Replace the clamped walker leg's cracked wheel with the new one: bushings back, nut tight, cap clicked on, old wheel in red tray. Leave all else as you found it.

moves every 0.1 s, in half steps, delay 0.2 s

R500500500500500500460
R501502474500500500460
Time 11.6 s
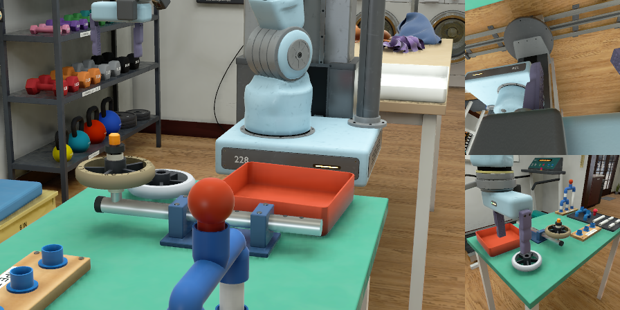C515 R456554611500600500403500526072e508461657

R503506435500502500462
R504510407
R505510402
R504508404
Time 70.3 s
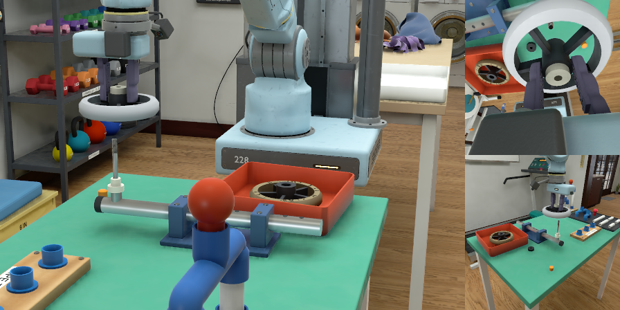C515 R463560528500600501404500527031e500495599

R500534500
R500542500
R500536500
R502522501
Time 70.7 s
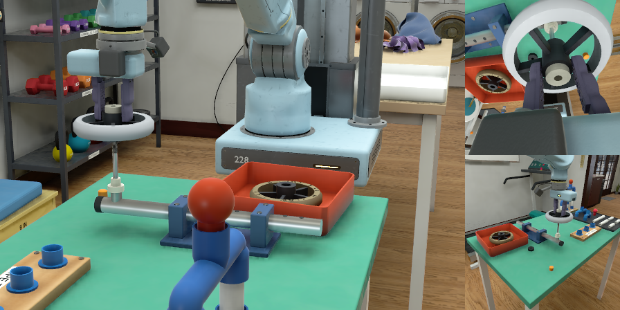C515 R463568526500600500404500527031e499498597

R502512501
R500504500
hold
hold
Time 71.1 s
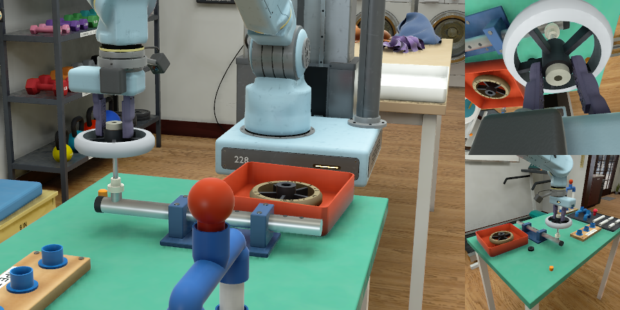C515 R463572526500600500404500527031e499498596

hold
R501502498
R501506498
R503506499
R502502501
R499502502
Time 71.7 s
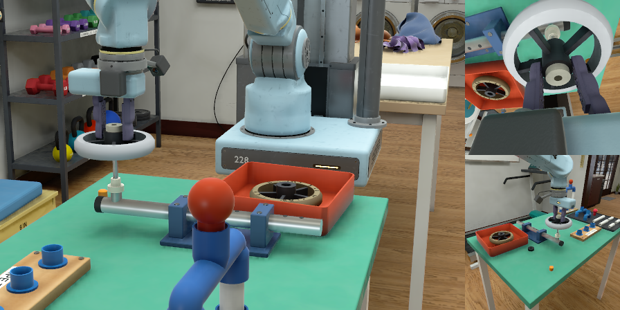C515 R463573526500600500404500527031e499499596

hold
R499504502
R500506500
hold
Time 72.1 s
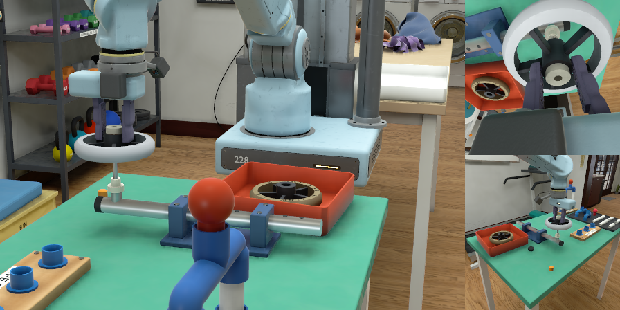C515 R463574526500600500404500527031e499499596

hold
hold
R500510500
R500520500
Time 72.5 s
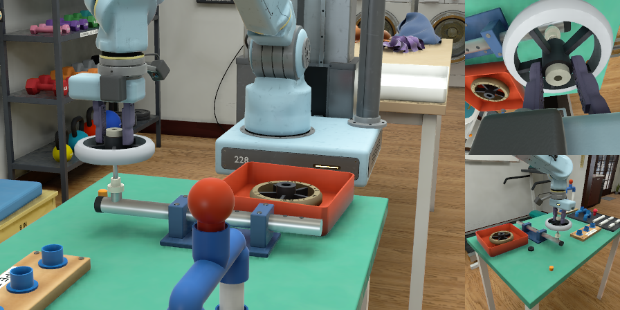C515 R463574526500600500404500527031e499499596

R501520498
R499510497
R500506500
R501502506
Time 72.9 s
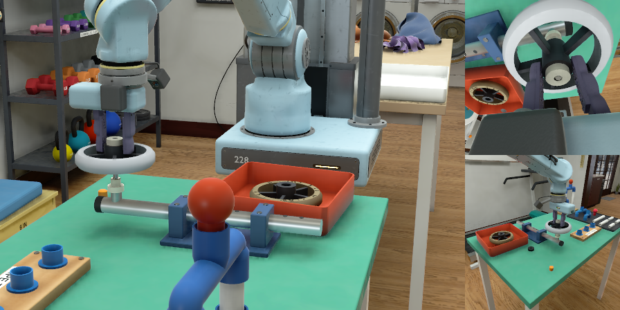C515 R463578526500600500404500527031e498501595

R504500505
R503500499
R500500500
R497500501
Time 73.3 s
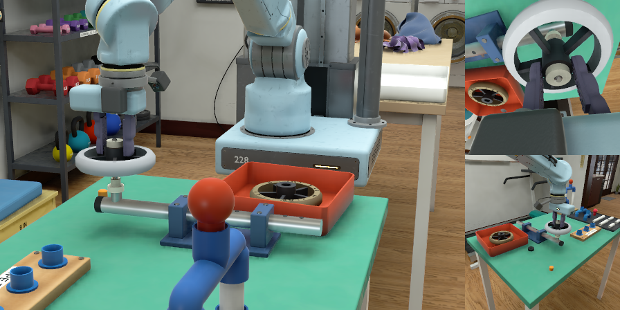C515 R463579526500600499404500527031e498500595

R497500501
R500502500
R500506500
R500512500
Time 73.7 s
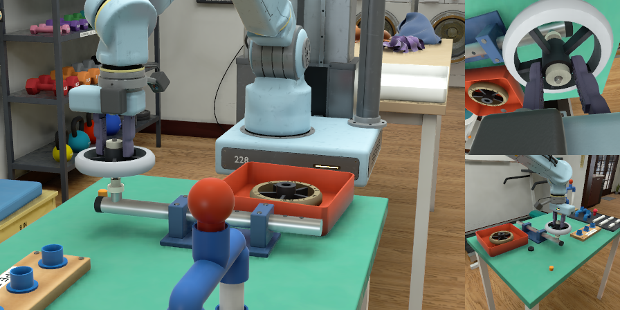C515 R463579526500600500404500527031e498501595

R500514500
R502514501
R502514501
R500516500
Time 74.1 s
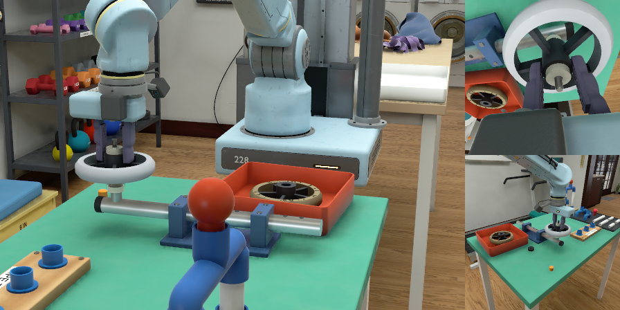C515 R463582526500600500404500527031e498501594

hold
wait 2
R500502500
R500500500500500500510
R500500500500500500507
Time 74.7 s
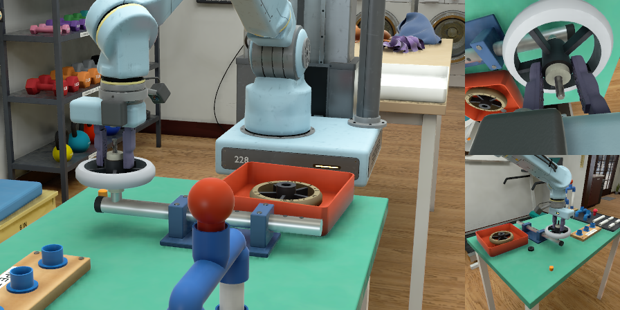C515 R463583526500600500404500527031e498502594

hold
hold
R500494500
R503470499
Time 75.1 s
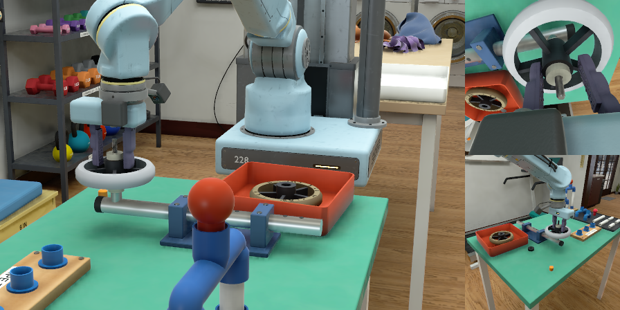C515 R463583526500600500404500527038e498502594

R502450501
R492466504
R482494505
R486504503
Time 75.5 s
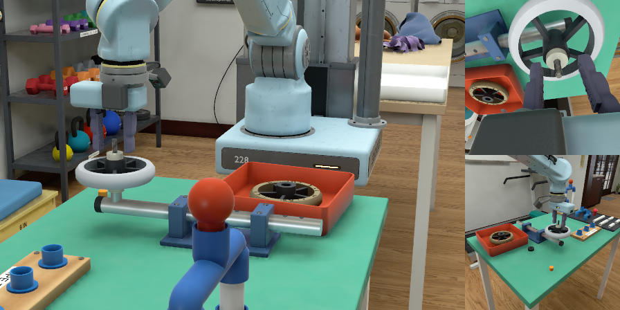C515 R463576527500600500404500527038e498499595

hold
hold
R498500499500500500474
hold
hold
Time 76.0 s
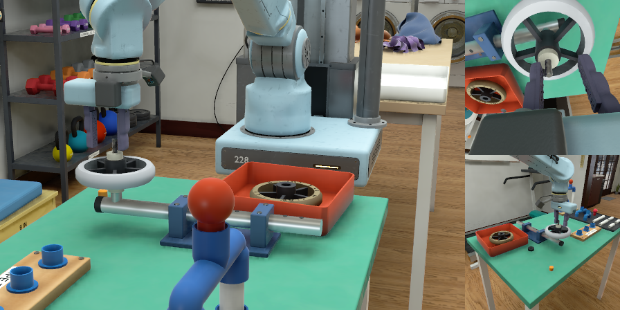C515 R461576527500600500404500527038e497500595

hold
hold
hold
R500504500
